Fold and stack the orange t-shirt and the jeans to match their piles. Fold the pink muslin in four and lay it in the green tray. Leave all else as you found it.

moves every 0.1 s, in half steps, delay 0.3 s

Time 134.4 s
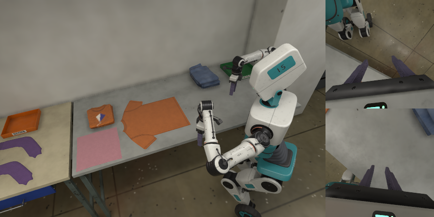C542 R615747559500600499553501585041e681687595 L546744447500600500448499415090e553707378

B502500551
B502500558
B502500565
B502500570
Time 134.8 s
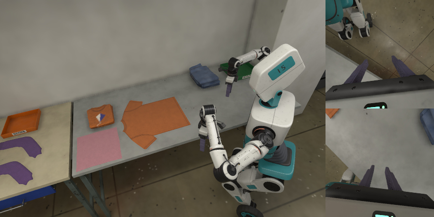C542 R606747555500600499545501589041e669687596 L548744438500600500456499410090e560707370

B503500574
L502500499 B503501577
B503501580
R499500498 B503500580
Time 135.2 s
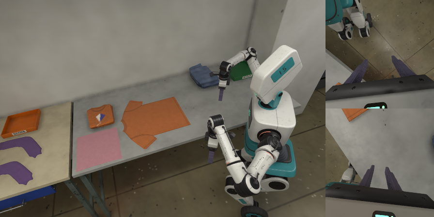C542 R590747544500600499527501596041e643687597 L555744417500600500474500403090e580707353

B503500579
L500500500 B502500578
B502500575
B502500570
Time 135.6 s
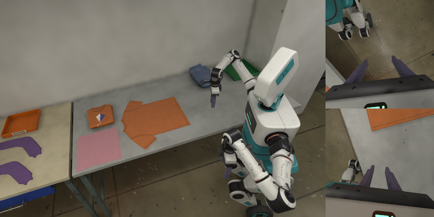C542 R570747524500600499500501600041e604687587 L571744392500600500501500400090e616707336

B503500565
L498500501 B503500559
B502500551
R501500502 B501500542
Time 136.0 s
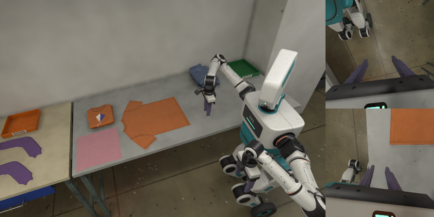C542 R559747504500600500478501598041e578687573 L589744376500600500523500403090e645707331

B501500534
B501500525
L498500501 B501500515
R501500502
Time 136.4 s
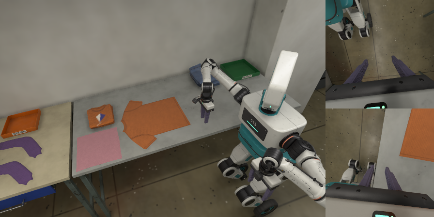C542 R554747489500600500464500593041e564687562 L602744367500600500537500407090e662707331

L499500503 B504500501
B512500500
R497500499 B520500500
B528500500
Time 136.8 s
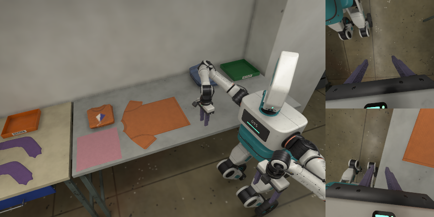C542 R553747486500600500460501592041e561687560 L606744365500600500541500409090e665707331

B535500500
B542500500
B548500500
B553500500
